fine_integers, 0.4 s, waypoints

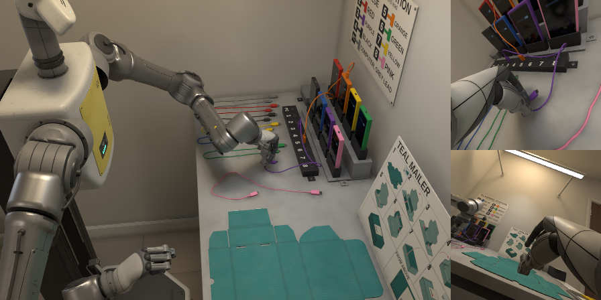R 277 -238 94, 84 31 -44, 47 -2 88, 9, tips 17 33 122, 18 68 124, 7 47 81, -11 44 71. L 593 175 29, 3 -3 -100, -69 -72 0, 0, tips 19 -46 124, 20 -56 124, 7 -49 67, -11 -47 60. Base. Camera 398 -912 1025, 3 76 -65, 100 -8 -4
27715,-23759,9383,14827,17598,12395,893,1674,3259,12199,1803,6840,12378,716,4705,8060,-1066,4382,7149,59321,17486,2935,28961,-11650,569,0,1869,-4569,12397,1953,-5608,12432,711,-4915,6704,-1115,-4662,5965,0,0,0

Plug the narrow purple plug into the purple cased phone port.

27708,-23779,9377,14810,17593,12405,896,1691,3265,12201,1793,6827,12377,709,4708,8071,-1082,4398,7121,60105,17371,2091,30844,-5464,491,0,2471,-8282,9690,2854,-2306,9425,718,-4922,6682,-1118,-4706,5969,0,0,-3
